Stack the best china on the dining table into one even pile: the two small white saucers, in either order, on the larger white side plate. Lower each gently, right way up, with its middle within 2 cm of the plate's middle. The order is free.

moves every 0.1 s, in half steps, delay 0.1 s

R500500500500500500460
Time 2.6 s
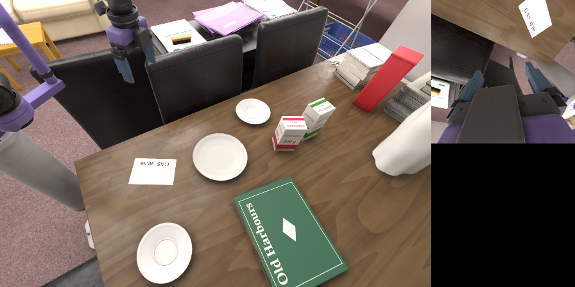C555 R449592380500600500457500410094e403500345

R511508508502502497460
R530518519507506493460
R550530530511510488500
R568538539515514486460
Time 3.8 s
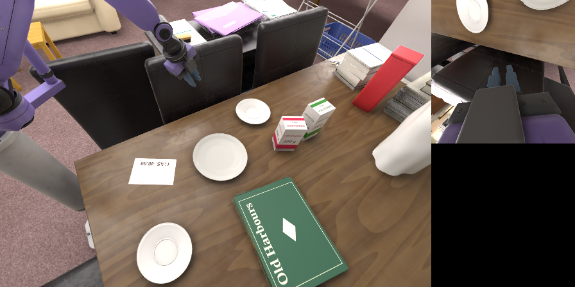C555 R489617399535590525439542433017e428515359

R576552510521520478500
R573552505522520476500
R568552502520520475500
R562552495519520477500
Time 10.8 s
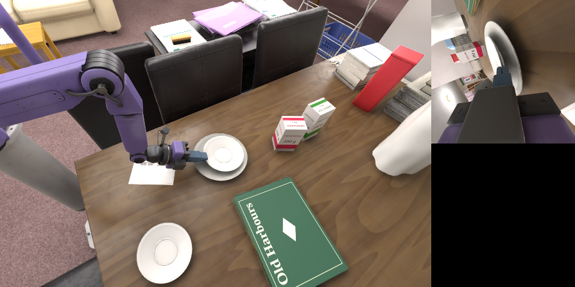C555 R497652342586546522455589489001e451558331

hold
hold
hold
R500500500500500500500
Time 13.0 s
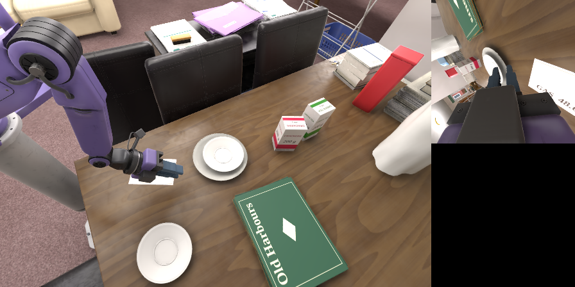C555 R475642320577563510437578492017e444539316

R442500402500516490500
R439502403500516490500
R439506403500518490500
R441510404501518491500
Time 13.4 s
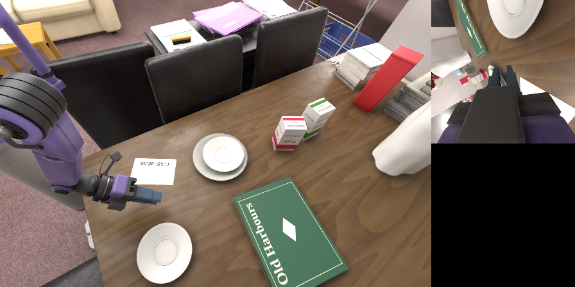C555 R462642299582557500443582500017e441547295

R444518410500516493500
R449524420499514492500
R461524438497510493500
R471518457498506496500
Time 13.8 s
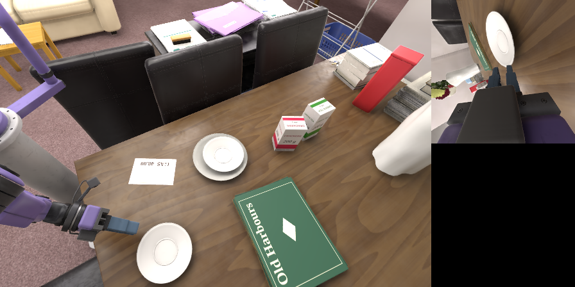C555 R450645279585552490449586506017e431557271

R485510480
R496504492500502500500
hold
R500500500
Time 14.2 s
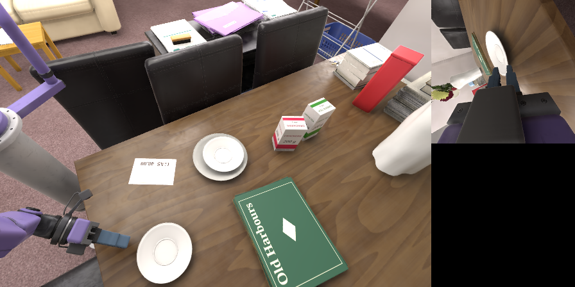C555 R446648274586550487451587507017e426561264

hold
hold
R505510496501500496500
R512522494500500493500
R519528494499500494500
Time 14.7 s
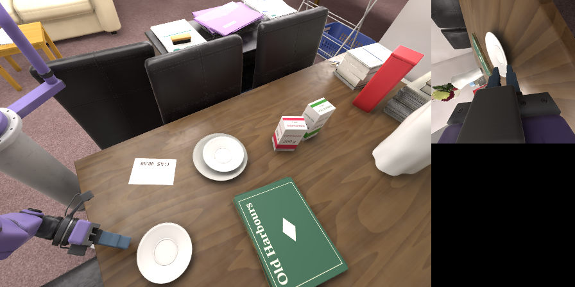C555 R447650273587548487452588508017e426562264

R525528496
R530522497
R532514496
R531506495
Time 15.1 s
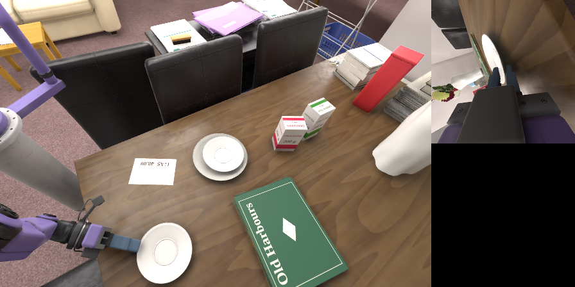C555 R453655272587547487454588507017e428567265

R527502497
R516500499
hold
hold
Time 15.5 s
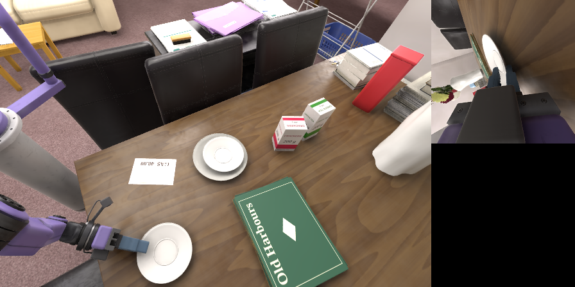C555 R457655271587547487454588507017e430566267

R500500500500500500483
hold
hold
hold
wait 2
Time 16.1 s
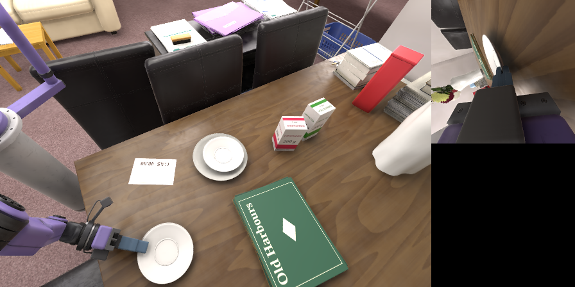C555 R457655271588547487454588507002e430566267

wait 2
R500486503
R504468508
R514448525500496500500
R526438543498494499500
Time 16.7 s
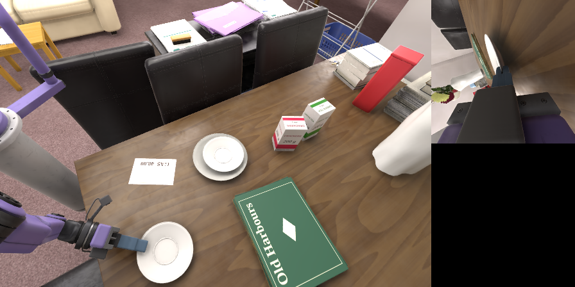C555 R457652272587547487453588507002e430562268

R540450568500492497500
R550472588501490498500e548474605
R555488598500488497500e546488614
R556496601500488497500
